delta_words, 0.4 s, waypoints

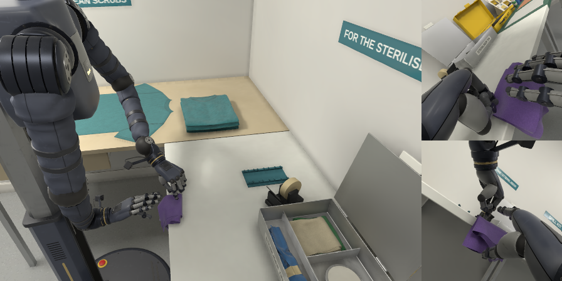R -232 787 706, 83 55 14, 54 -84 9, 93, tips 12 27 128, 24 131 110, 4 138 114, -16 133 109, -34 117 92. L -136 743 739, 26 94 -22, -71 34 61, 0, tips 21 -45 81, 17 -48 125, 6 -44 74, -10 -40 67, -22 -39 60. Base. Camera 1611, -1 56 83, 100 1 0

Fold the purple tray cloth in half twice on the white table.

R right 0 close 31t500481497i497454515m500447511r503453513l506472517 Lt500500500i500500500m500500501r500500500l500500500 B500500500
